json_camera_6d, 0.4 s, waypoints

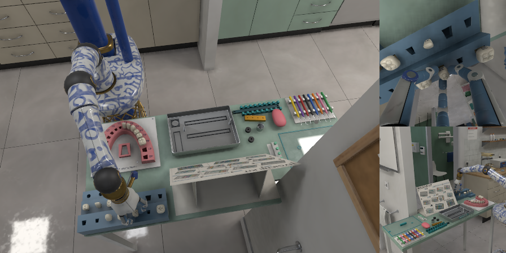R -196 305 909, 12 62 78, 70 50 -51, 22, tips 0 -18 147, 17 10 147, -17 10 147. Base. Camera 1030, 0 -50 -87
{"arm": {"position": [-0.196, 0.305, 0.909], "rotation": [0.702, -0.607, 0.371, 0.701, 0.499, -0.510], "gripper": 0.022, "thumb": [0.000, -0.018, 0.147], "index": [0.017, 0.010, 0.147], "middle": [-0.017, 0.010, 0.147]}, "base": [0.000, 0.000, 0.000]}

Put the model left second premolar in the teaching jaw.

{"arm": {"position": [-0.196, 0.305, 0.909], "rotation": [0.702, -0.607, 0.371, 0.701, 0.499, -0.510], "gripper": 0.005, "thumb": [0.000, -0.009, 0.143], "index": [0.008, 0.005, 0.143], "middle": [-0.006, 0.003, 0.142]}, "base": [0.000, 0.000, 0.000]}
